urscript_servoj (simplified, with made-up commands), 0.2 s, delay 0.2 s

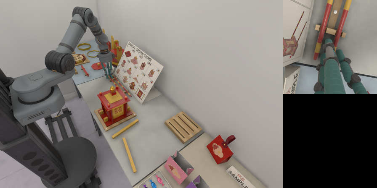R joints -11 -24 52 97 -26 44 68, 537 200 771, -1 -20 -98, -53 -83 17, 28. Torso joints 720. Base. Camera 146 -699 1505, 46 55 -70, 80 -60 5
servoj([-0.1977, -0.4130, 0.9158, 1.6975, -0.4606, 0.7719, 1.1902])
rq_move(200)
set_torso([0.720])
set_base([0.000, 0.000, 0.0000])

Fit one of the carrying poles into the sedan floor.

servoj([-0.1974, -0.4115, 0.9170, 1.6956, -0.4585, 0.7734, 1.1866])
rq_move(230)
